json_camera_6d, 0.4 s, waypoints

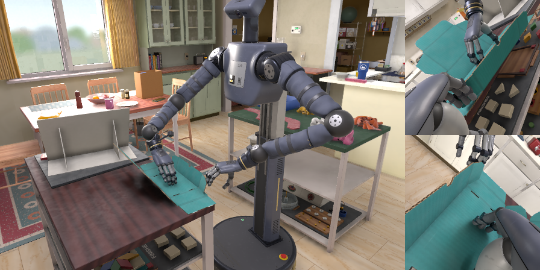R -159 192 1330, 4 95 31, 62 22 -75, 96, tips 15 -12 122, 21 104 125, 4 105 125, -13 105 122, -28 103 103. L 63 205 1231, -34 88 34, 94 34 7, 50, tips 15 -14 124, 21 -79 126, 4 -79 125, -12 -80 122, -28 -82 109. Base. Camera 1468, -2 -94 -34
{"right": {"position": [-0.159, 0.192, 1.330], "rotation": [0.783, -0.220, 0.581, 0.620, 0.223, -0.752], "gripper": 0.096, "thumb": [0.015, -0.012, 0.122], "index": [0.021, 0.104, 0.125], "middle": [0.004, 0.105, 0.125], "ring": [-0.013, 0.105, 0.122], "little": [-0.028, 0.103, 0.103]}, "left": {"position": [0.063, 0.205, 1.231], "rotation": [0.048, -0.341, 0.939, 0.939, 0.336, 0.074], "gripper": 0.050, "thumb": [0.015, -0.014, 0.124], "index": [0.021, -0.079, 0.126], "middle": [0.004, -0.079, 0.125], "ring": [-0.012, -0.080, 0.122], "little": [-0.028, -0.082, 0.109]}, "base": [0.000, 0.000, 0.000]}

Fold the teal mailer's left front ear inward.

{"right": {"position": [-0.157, 0.206, 1.339], "rotation": [0.782, -0.235, 0.577, 0.620, 0.211, -0.755], "gripper": 0.086, "thumb": [0.017, -0.007, 0.123], "index": [0.021, 0.105, 0.125], "middle": [0.003, 0.105, 0.126], "ring": [-0.013, 0.105, 0.122], "little": [-0.028, 0.103, 0.103]}, "left": {"position": [0.021, 0.205, 1.214], "rotation": [0.193, -0.340, 0.920, 0.959, 0.262, -0.104], "gripper": 0.050, "thumb": [0.015, -0.014, 0.124], "index": [0.021, -0.079, 0.126], "middle": [0.004, -0.080, 0.125], "ring": [-0.012, -0.080, 0.122], "little": [-0.028, -0.082, 0.109]}, "base": [0.000, 0.000, 0.000]}
